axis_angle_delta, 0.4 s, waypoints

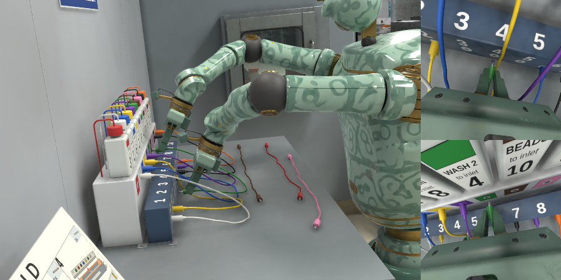R 685 -154 143, 50 7 -86, -1 -100 -9, 12. L 611 -32 46, 50 0 -87, 0 -100 0, 12. Base. Camera 562 1211 504, -2 -97 -25, -99 4 -9

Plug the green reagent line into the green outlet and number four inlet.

right position: 0.4 0.3 -0.1; rotation: 0.00 0.04 1.00 1.0; gripper: 0.0
left position: 0.6 0.0 0.2; rotation: -0.14 0.71 -0.69 0.7; gripper: 0.0
base: 0.0 0.0 0.0
